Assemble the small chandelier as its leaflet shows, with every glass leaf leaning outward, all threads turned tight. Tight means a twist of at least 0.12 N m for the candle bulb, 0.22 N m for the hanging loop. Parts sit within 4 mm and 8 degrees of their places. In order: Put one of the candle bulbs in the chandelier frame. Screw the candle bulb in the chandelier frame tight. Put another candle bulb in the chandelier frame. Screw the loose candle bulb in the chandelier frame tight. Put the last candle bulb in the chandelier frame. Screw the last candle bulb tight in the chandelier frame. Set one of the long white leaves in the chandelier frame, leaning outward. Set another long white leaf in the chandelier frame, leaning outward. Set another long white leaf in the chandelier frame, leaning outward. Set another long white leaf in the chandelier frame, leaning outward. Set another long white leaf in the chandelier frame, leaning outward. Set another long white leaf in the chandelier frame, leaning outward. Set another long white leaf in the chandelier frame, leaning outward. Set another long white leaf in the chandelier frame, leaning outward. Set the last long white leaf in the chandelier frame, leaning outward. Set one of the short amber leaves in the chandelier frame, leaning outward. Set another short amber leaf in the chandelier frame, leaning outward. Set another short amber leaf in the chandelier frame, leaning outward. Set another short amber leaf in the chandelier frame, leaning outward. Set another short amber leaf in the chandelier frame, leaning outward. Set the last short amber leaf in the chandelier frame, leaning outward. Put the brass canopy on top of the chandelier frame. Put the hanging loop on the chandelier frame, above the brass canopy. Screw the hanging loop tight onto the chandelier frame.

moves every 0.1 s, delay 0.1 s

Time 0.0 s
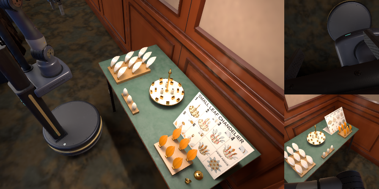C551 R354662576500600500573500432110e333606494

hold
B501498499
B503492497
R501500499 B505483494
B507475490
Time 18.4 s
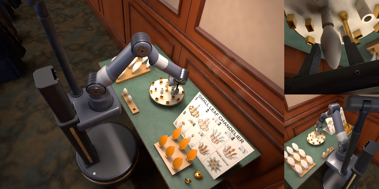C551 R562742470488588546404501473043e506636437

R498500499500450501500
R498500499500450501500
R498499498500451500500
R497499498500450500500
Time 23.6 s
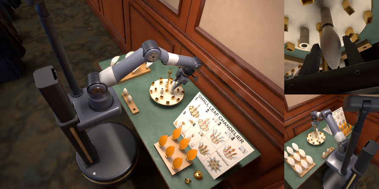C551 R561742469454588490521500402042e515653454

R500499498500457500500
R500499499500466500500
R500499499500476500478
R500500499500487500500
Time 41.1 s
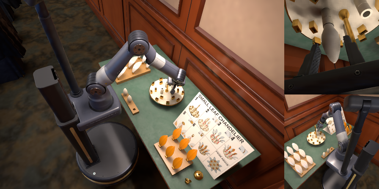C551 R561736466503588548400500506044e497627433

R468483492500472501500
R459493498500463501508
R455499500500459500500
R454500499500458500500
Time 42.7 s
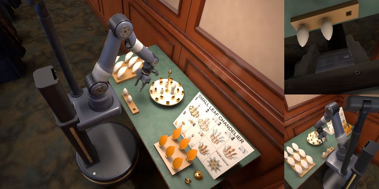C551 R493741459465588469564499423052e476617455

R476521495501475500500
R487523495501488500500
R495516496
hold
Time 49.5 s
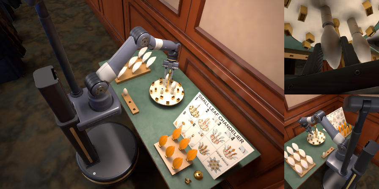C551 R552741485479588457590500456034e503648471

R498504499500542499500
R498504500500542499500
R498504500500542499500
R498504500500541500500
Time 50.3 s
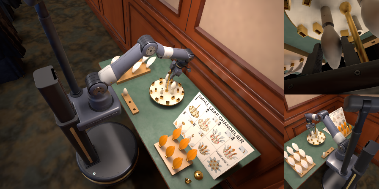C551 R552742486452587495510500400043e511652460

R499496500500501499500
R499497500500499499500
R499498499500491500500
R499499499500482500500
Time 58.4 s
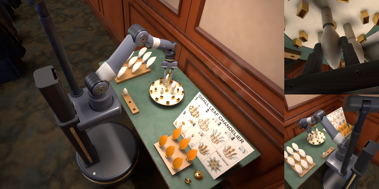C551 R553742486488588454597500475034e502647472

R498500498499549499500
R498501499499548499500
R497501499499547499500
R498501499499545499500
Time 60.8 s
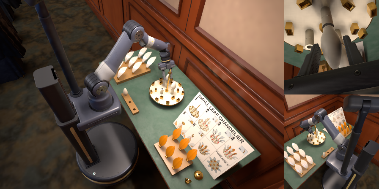C551 R554742486525588459585500552043e489632470

R500499500501453500500
R500499501501457500500
R500499501500466500500
R500499500500477500478
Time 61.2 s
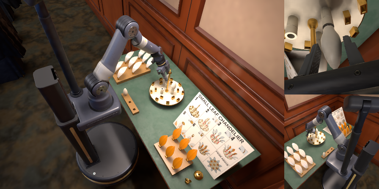C551 R554742486545588484533500594043e484625463

R500499500501488500500
hold
hold
hold
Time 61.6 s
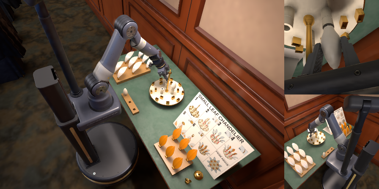C551 R554742486547588492518500598034e484624461

hold
R500499499500510500500
R500499499500521500500
R499499498500532499500
R499499498500541499500
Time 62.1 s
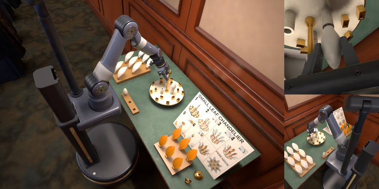C551 R554742486544588482538500592034e485627465

R499500498500547499500
R499500498501548499500
R499500498501548499500
R499500498500548499500
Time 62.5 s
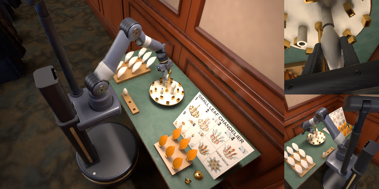C551 R553742486521588458589500546034e492636472

R498500498500547499500
R498500498500548498500
R498500498500548499500
R498500498499549499500
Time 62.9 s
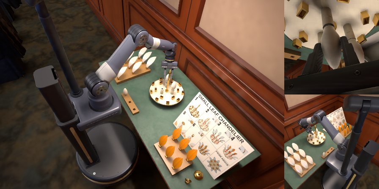C551 R553742486488588454597500475034e502647472

R498500499499548499500
R498500499499548499500
R498500499499547499500
R498500499499545499500
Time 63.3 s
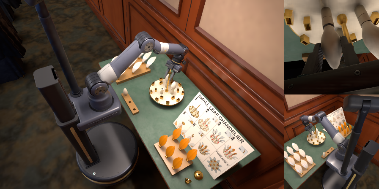C551 R552742486460588474556501417034e510652465

R498500499499536499500
R498500499499526500510
R498500499499514500509
hold
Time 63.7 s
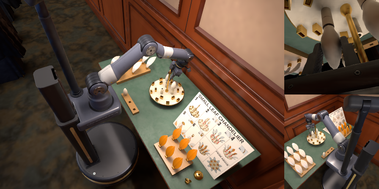C551 R552742486452588495510500401042e511651460

hold
R500500499500499500500
R500499499500491500500
R500499498500481500500
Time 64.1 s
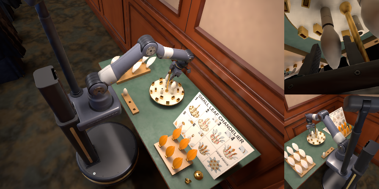C551 R552742486452588495511500401043e511652460

R499500499500470500500
R499500498500461500500
R500499498500454499500
R501499498500452499500
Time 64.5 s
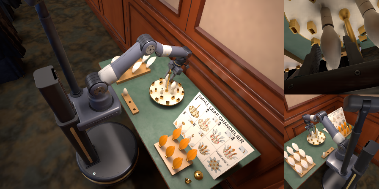C551 R552742486461588473557500418043e508652467

R500499499500450500500
R501499499500449500500
R501499499500450500500
R501498499500451500500
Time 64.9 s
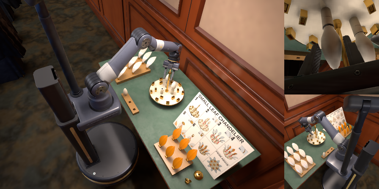C551 R553743485491588453598500480043e499644472

R502498499500451500500
R501499500500450499500
R501499501500450499500
R500499501500451500500
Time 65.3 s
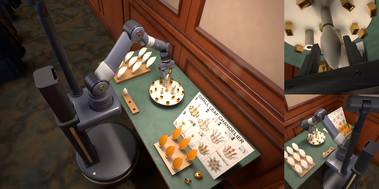C551 R553742486526588460585499553043e489632470

R500499500500454500500
R500499500501457500500
R500499500501466500500
R499499500500476500478
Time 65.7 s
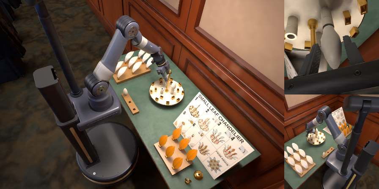C551 R554742486546588485533499594043e484625463

R500499500500487500500
R500499500
hold
hold
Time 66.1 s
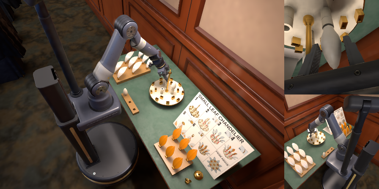C551 R554742486548588492517499599043e484624461

hold
hold
hold
R500500499500502500500
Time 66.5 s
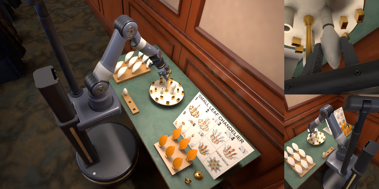C551 R554742486547588492518500598034e484624461

R500500499500510500500
R500500499500520500500
R500500498500532500500
R500500498500541500500
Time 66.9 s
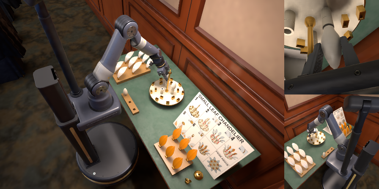C551 R554742486544588482538500592034e485627465

R499500498500546499500
R499500498500548499500
R499500497500549499500
R499500497500549499500
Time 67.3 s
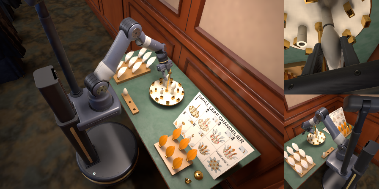C551 R553742486522588458589500546034e492636472

R498500498500548499500
R498500498500548498500
R498501498500549498500
R498501498500549499500
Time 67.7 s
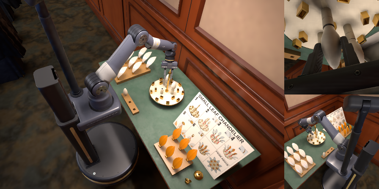C551 R553742486488588454597500476034e502647472

R498501498499549499500
R498501499499549499500
R497501499499547499500
R498501499499544500500
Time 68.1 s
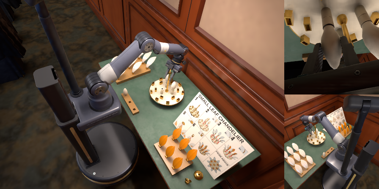C551 R552742486460588474556500417034e510652465

R498501499499537500500
R498501499499527500510
R498501499499515500509
hold
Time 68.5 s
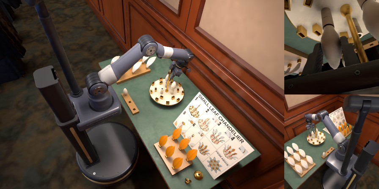C551 R552743486452588495510500401040e511651460

hold
hold
hold
R499499499500491500500
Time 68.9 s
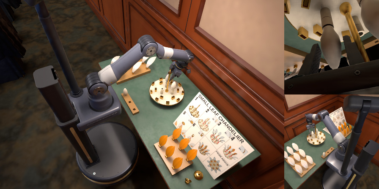C551 R552743486452588496509500400043e511651460

R500499499500480500500
R500499499500469500500
R499499498500461500500
R500499498500455500500
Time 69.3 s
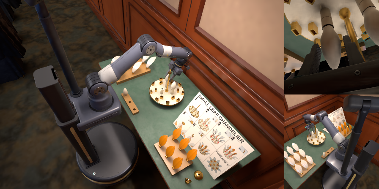C551 R552743486459588476550500413043e509652466

R501499498500452500500
R501499498500450500500
R501499499500450500500
R501499499500450500500
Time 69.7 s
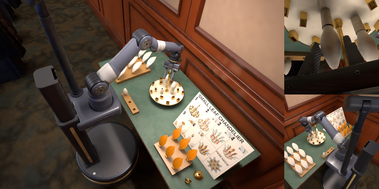C551 R553743485486588454595500470043e502647472

R501499499500450500500
R501499499500450499500
R501499500500450499500
R501498501500451500500
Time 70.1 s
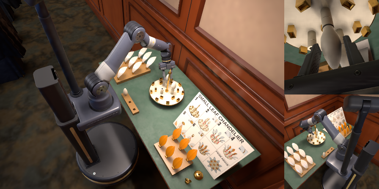C551 R553743485522588457589499545043e491635471

R501499501500451500500
R500499500501453500500
R499499500501457500500
R499499501500467500500
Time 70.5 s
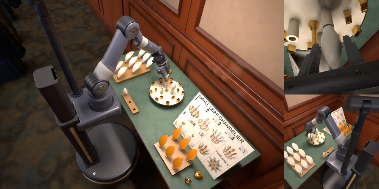C551 R554743486545588482539499592043e485626464

R500499501500476500478
R500499500501487500500
hold
hold
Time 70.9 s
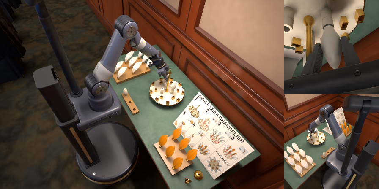C551 R554742486548588492517499599034e484624461

R500500500500502500500
R500500499500510500500
R500500499500521500500
R500500498500533500500
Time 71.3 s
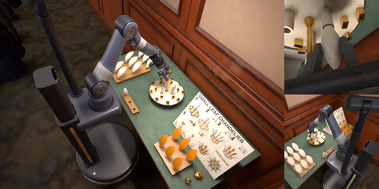C551 R554742486546588485533499594034e484626463

R500500498500541500500
R500500498500546500500
R499500497500548499500
R499500497500548499500
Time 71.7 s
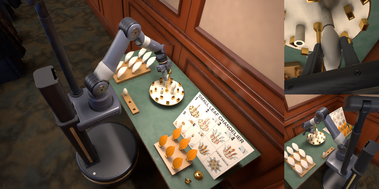C551 R553743486526588460584500555034e490633470

R499500497500549499500
R498500497500548499500
R498500498499549499500
R498500498499549499500
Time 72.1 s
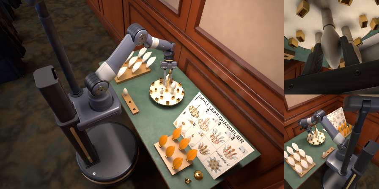C551 R553743486492588453599501485034e500645472

R498501498499549499500
R498501498499549499500
R497501499499549499500
R497501499499547499500
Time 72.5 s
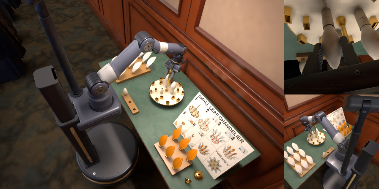C551 R552743486462588471563501422034e508652467

R498501499499544499500
R498501499499537500500
R498501499499527500510
R498501499499515500509
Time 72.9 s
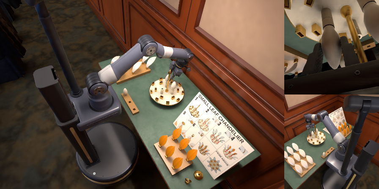C551 R552743486453588494513501401037e511652460

hold
hold
R499499499500498500500
R499499499500491500500
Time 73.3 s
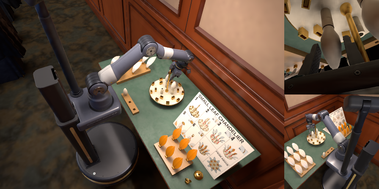C551 R552743486452588495510500400043e511651460

R500499499500482500500
R500499499500470500500
R499499498500460500500
R500499498500454499500
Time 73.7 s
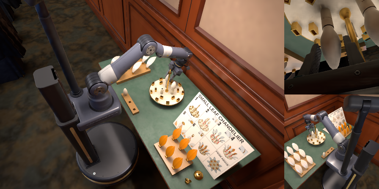C551 R552743486458588476550500414043e510653465

R501499498500452499500
R501499498499451500500
R501499499499450500500
R501499499500450500500
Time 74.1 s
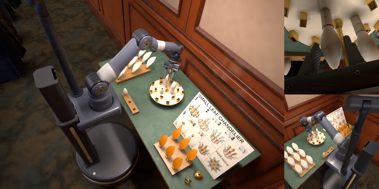C551 R553743485486588454595500470043e502647472

R501499499500450500500
R501499499500450500500
R501499500500451500500
R501498501501450500500
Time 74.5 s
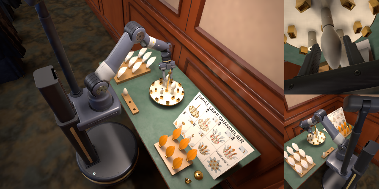C551 R553743485521588457590500544043e492636471

R501499501501451500500
R500499500500453500500
R499499500500457500500
R499499501501466500500
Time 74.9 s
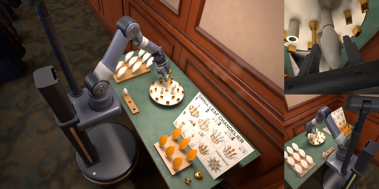C551 R554743486544588481539500592043e485627465

R500499501501476500478
R500499500500487500500
R500499499
hold
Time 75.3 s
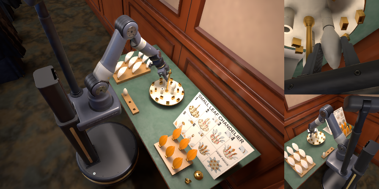C551 R554743486547588492517500599034e484624461

hold
hold
R500499499500511499500
R500499499500523499500
R500499498500534500500
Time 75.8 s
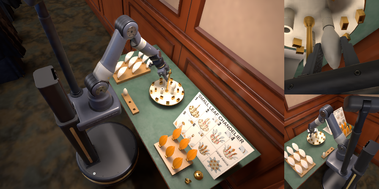C551 R554743486546588486528500596034e485626464

R500499498501542500500
R500500497500548499500
R499500497500549499500
R499500497500550499500
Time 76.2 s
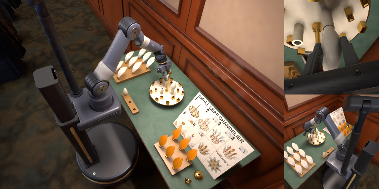C551 R553743486528588462580500560034e491634471

R499500497500550498500
R498500497500550498500
R498500498500550499500
R498500498499546499500
